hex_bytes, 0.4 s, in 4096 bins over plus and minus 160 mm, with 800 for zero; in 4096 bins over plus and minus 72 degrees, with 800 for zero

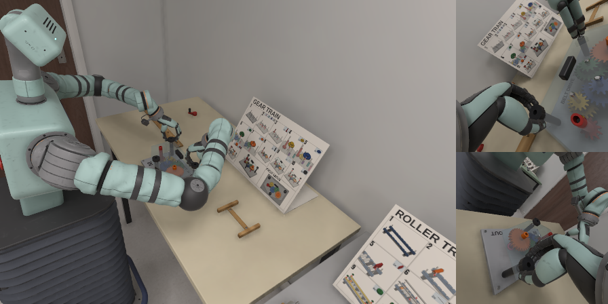R -76 702 874, 0 100 0, -90 0 44, 23, tips 12 21 105, 19 57 105, 5 56 105. L -195 707 1048, 0 100 0, -98 0 -22, 26, tips 12 -20 105, 20 -58 105, 5 -57 105. Base. Camera 807, 4 59 81, 100 -7 0

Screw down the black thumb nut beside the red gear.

80480483C800800800E8480080080080080080080080080080680680C7FC7FAC7DEB382A69075F7E48E87BA7FE8B27AD800800800
